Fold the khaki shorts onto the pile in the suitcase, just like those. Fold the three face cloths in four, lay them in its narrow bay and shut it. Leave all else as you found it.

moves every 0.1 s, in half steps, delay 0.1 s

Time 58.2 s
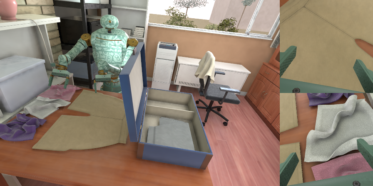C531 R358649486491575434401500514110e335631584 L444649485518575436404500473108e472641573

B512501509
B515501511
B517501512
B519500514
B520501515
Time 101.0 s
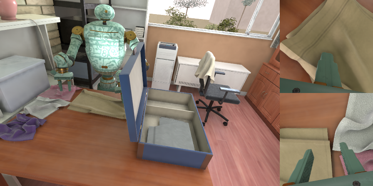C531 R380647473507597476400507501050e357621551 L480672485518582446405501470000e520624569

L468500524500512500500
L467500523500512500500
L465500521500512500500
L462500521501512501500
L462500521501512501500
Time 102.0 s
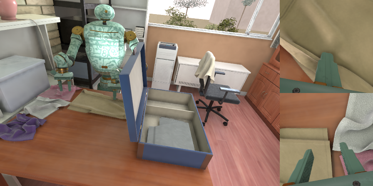C531 R380647473507597476400507501050e357621551 L460672495506582443401501490000e516628570

L457500518500506500500
L456498517500506500500
L455498520500508500500
L457500518500508500500
L457500518500506500500
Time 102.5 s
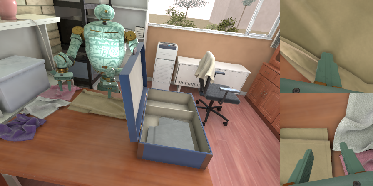C531 R380647473507597476400507501050e357621551 L448672500503582443400501496000e510631569

L457500518500506500500
L457498518499506501500
L457498518499508501500
L457500518500508500500
L457500518501506501500
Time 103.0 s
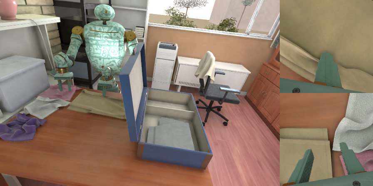C531 R380647473507597475400507501050e357621551 L437672504499582442400501502000e503633568

L457498518501506501500
L455498520500508500500
L458498520500508500500
L457500521500506500500
L457500518500506500500
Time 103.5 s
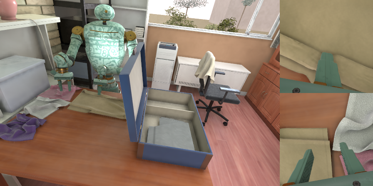C531 R380647473507597475400507501050e357621551 L427672508496582443400500508000e497634568

L457498518500506500500
L457498518500508500500
L458498520500508500500
L458498520500508500500
L455500520500508500500
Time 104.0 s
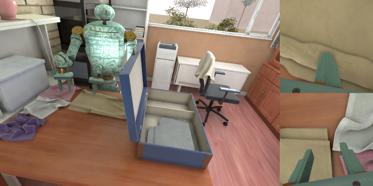C531 R380647473507597475400507501050e357621551 L414672513492582443401501515000e488635568

L457500518499508501500
L458498520499510501500
L457498521500510500500
L458498520500508500500
L458498520501508501500
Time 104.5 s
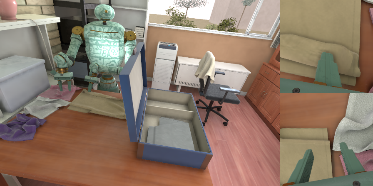C531 R380647473507597475400507501050e357621551 L402671518487582444403501523000e480635568

L462498521501506501500
L468494524500504500500
L472488526
L479482525499500499516
L487466518500500497500
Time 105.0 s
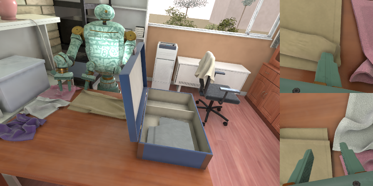C531 R380647473507597476400507501050e357621551 L394669524486582444403501526012e473636569

L494450511500498494516
L498444507500498494500
L500446506500498494505
L500460503500498494500
L500474503
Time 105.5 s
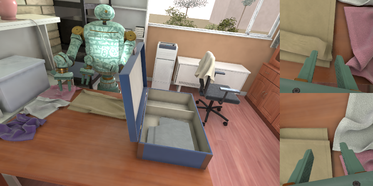C531 R380647473507597475400507501050e357621551 L393657526490583445403505525033e467635570

L500488503
hold
hold
hold
L503500494504500499503
L507502490507500499512
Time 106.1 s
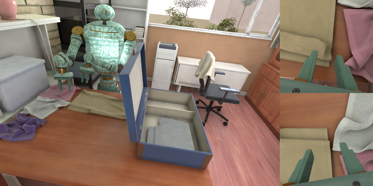C531 R380647473507597475400507501050e357621551 L393655526491583445403506525036e466635571

L513506479514500498500
L519510471523500495512
L524512461528500495500
L527514459530500494511
L528514457531500493500
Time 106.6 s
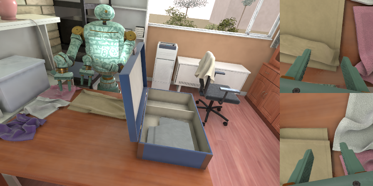C531 R380647473507597475400507501050e357621551 L399658518494593464403504526068e465632566

L528512457533500494512
L527512461528500495500
L525516466526500495505
L522520468521500497500
L521524472517500498500
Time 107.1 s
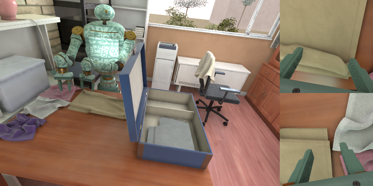C531 R380647473507597475400507501050e357621551 L406663508498600490404501527085e463623559

L516528479510500499500
L513532482
L510534488500500500500
L509532492
L506524495
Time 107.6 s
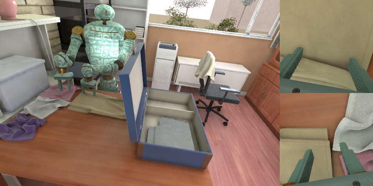C531 R380647473507597475400507501050e357621551 L409672504499600496404500527085e463621557

L504514496500500500500
hold
hold
hold
hold
hold
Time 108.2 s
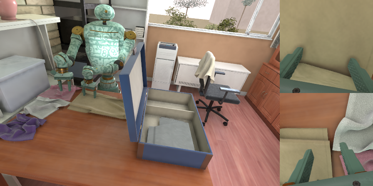C531 R380647473507597475400507501050e357621551 L410674503499600496404500527085e463621557

L500502500
hold
L500502503
L500502503
hold
L500502500
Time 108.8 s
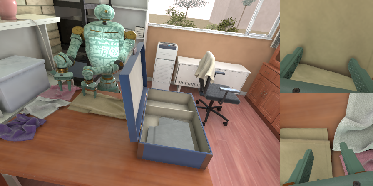C531 R380647473507597476400507501050e357621551 L410674503499600496404500527085e463621557

L500504500
hold
L499502501
L499502501
L501502501
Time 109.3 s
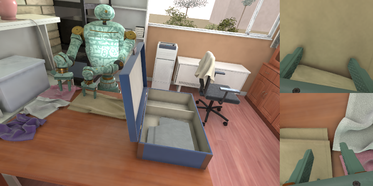C531 R380647473507597475400507501050e357621551 L409675503499600496404500527085e462621557

L501502501
L501504501
L500498500
hold
hold
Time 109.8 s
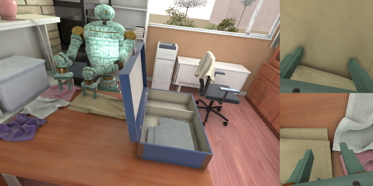C531 R380647473507597475400507501050e357621551 L410675503499600496404500527085e462621557

hold
L501500501
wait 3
L500498503
L501498507
L504498513
L505498517
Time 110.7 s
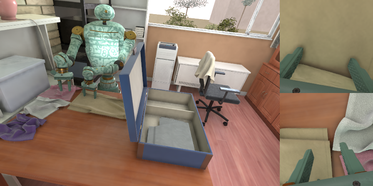C531 R380647473507597476400507501050e357621551 L410675505499600496404500527085e463622558

L506498521
L506500521
L506500521
L506500524
L506500524
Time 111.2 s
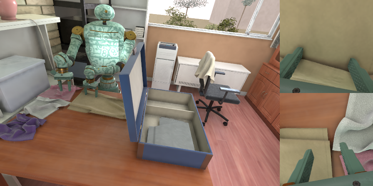C531 R380647473507597476400507501050e357621551 L411675510499600495404500527085e467627561

L506498524
L508500523
L508500523
L506500524
L505498523
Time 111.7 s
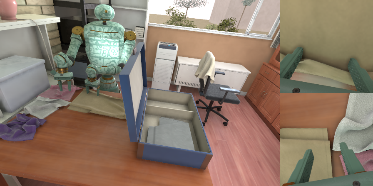C531 R380647473507597476400507501050e357621551 L413675516499600495404500527085e470631565

L506500524
L508500526
L508498526
L506498527
L507498529
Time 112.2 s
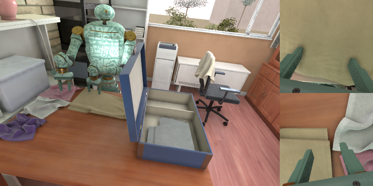C531 R380647473507597476400507501050e357621551 L415675522499600495404500527085e473635568

L507498529501500499500
L508498526
L506492524
L505480520
L505468514e496504507
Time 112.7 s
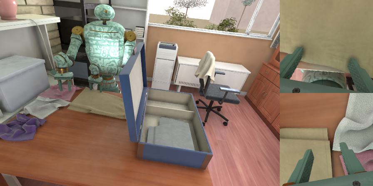C531 R380647473507597476400507501050e357621551 L416673528499600495404500527085e475638572

L504462510e499496496
L501466507e506488480
L501476504e511484476
L501486501e509488483
hold
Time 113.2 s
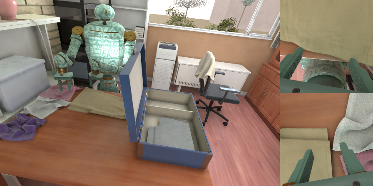C531 R380647473507597475400507501050e357620551 L417666530499600495404501527085e477636569

hold
L499500501500500500497
R501504499 L494500500497500500500
R503510497501502499500 L487500498494500500492e497496494
R506522495503506497500 L476500495487498498500
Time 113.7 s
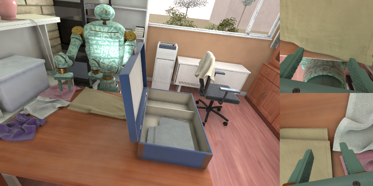C531 R380648473507597476400507502050e357620551 L416666530499600493404501527074e476635568

R509532492506508495497 L464502490479496498490
R512540489506510495500 L454502488473496498500
R513544488506510495500 L450502487470496498490
R513546488506510495500 L450502487470494498500
R512546486507510493500 L450502487472494499492
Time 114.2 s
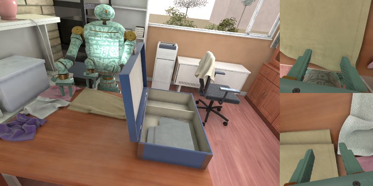C531 R383659470509598481401511510047e359618549 L404666526503596471403510521054e468634568

R509546489506508495500 L455504490475496499500
R509542492504506496500 L461508493479498498500
R507540493503506497500 L468512495485498498500
R504536496 L475514496489498500500
R503530497500502500500 L483514499
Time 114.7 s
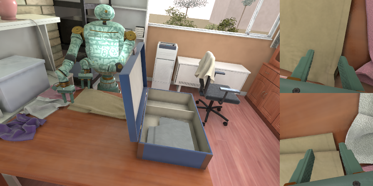C531 R385671468511598485402514517047e362615546 L394669524507589455403516516046e461631567

R501524501 L489514502
R500516500 L493510504
R499512501 L497508503
L499504501
L500500500
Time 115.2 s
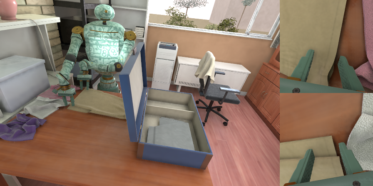C531 R385675468511598485402514517047e363614546 L393672524506589454402515516046e460630567

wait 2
R500500500 L500500500
R501502501 L501502501
R501506501 L501506501
R500510503 L503508500
R500510506 L501510499
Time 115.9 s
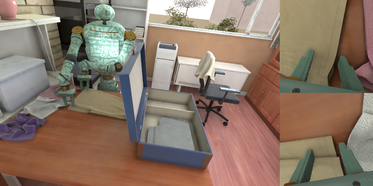C531 R385676468511598485402514517047e363615546 L393673524506589454402515516046e460630567

R501510510 L501510499
R502506514
R504502519 L501502501
R503502521
R504502519
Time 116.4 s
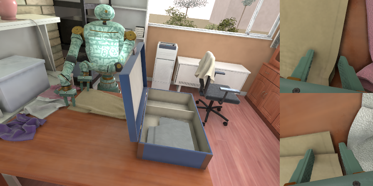C531 R386677471511598485402513517047e362620550 L393674524506589454402515516046e461631567

R502502514 L500500500
R503504509
R503502506
hold
hold
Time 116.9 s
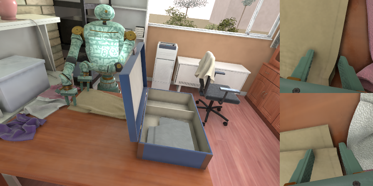C531 R386678473511598485402514517047e361622551 L393675524506589454402515516046e461631567

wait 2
R500500500
R500502500 L500502500
R500506503 L500504500
R500508503 L500506500
R500510503 L500508500
R500510503501500499500
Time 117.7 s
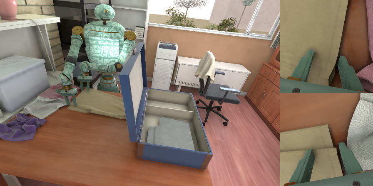C531 R386678473511598484402513517047e361622551 L393675524506589454402515516046e461630567

L500506500
R500508503
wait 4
R501508501501500499494 L500506500500500500495
R504506502 L504506499
R508506500501500499489 L507506499500500497490
R513506499500500497500 L509504497500500497500
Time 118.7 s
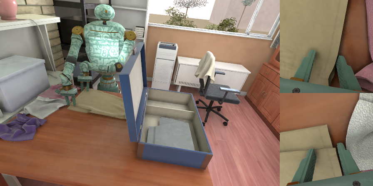C531 R386678473510598485402513517036e362621551 L393675524505589454402514516036e461631567

R513506499500500497495 L511506498500500497495
R516506499499500496500 L511506498
R513504499499500493494 L511506498500500494494
R513506499499500490500 L513506496500500492500
R511506498497500491495 L511506498499500490495
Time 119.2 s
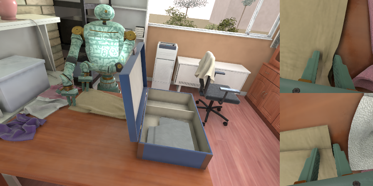C531 R387678473512598485403515517027e362621551 L394675523507588454403516517026e462631567

R513506499497500491500 L513508496499498490500
R513504499497500491494 L513508496499498493494
R514504498 L514506495500500494500
R511504498499500496495 L513506496499500496494
R511504498 L513506496
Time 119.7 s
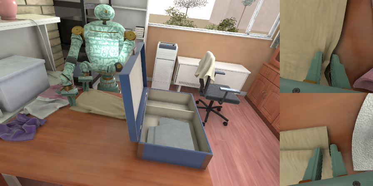C531 R389678473517597484404520517012e362622552 L396675523511587453404521516012e461631567

R510504499499500499494 L510504499501500499494
R509504497500500500494 L509504497501500499494
R504508499 L507508499
hold
hold
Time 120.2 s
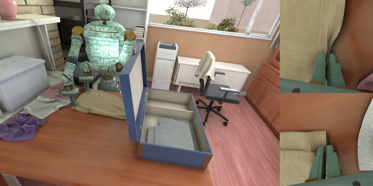C531 R391678473518597484404521517004e363622551 L398674523512587452404522516006e462631567

L504508499501500499490
hold
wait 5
R500502500 L503506500
R503498500 L504500499
R503486500 L506490500
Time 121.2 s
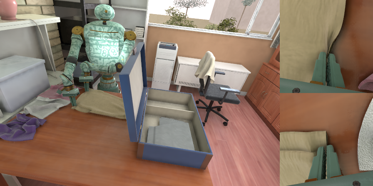C531 R391678473518597484404521517004e363622551 L398674523512587452404522516004e462631567

R506474500499500501500 L508478500500498500500
R509462497494500503500 L513466499497500503500
R514456498490502504500 L517458498493500504500
R519454496487502507500 L523454495491500505500
R521452497486502508500 L526452495490502507500
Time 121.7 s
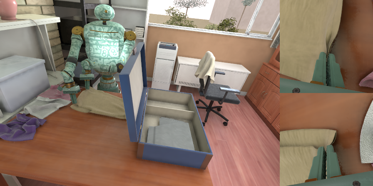C531 R394670472516596479403519517004e363623552 L401666522510586450403520515004e467633567

R523448495484504509500 L527450494487502507500
R526448495483504511500 L530448494486502508500
R526448495481502512500 L531450493484502509500
R526448495480502511500 L531450493486502508500
R524450494481504509500 L529452493486500508500
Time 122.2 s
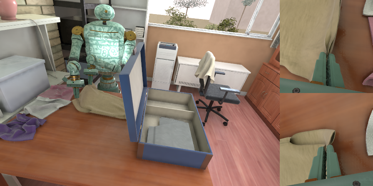C531 R400656471506593463402513517004e366624553 L409653520502579439402514516004e477634567

R520458495486504508500 L526458495488500508500
R514468498490502507500 L519470496491502505500
R510480499493500504500 L511482498494500503500
hold
L501498501
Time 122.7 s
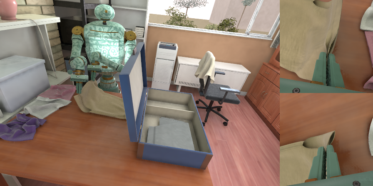C531 R404648470500588453402510517004e368624553 L414645519498574433402511515004e481634566

R500498500
hold
hold
hold
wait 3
B502506503
